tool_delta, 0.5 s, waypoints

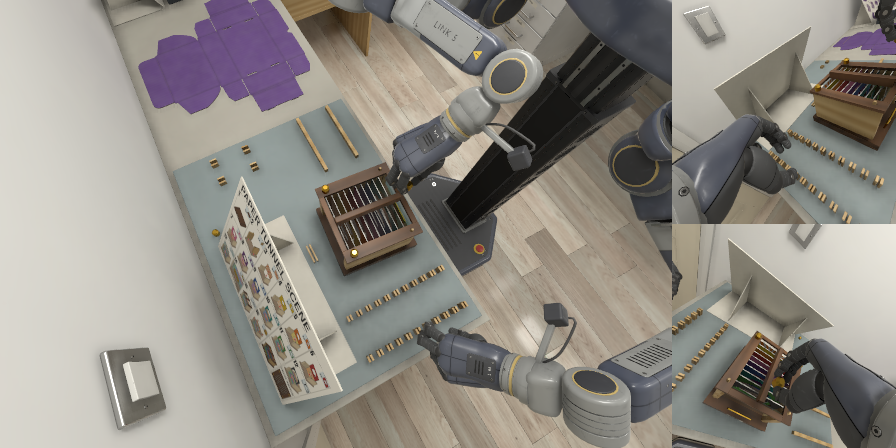R 134 545 273, -3 100 -1, -93 -3 -37, 10, tips 15 33 124, 24 59 125, 7 58 125, -10 43 56, -22 41 51. L 193 626 1, -6 95 32, 99 8 -7, 30, tips 14 -24 125, 23 -69 125, 6 -69 125, -10 -40 66, -21 -40 59. Base. Camera 813, -1 94 33, 100 1 0

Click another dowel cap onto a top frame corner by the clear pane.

R565495577500500499490t501511497i499493498m500495498r500500500l500500500 L500500500500500500499t500501500i500501500m500500500l500500500 B500500500
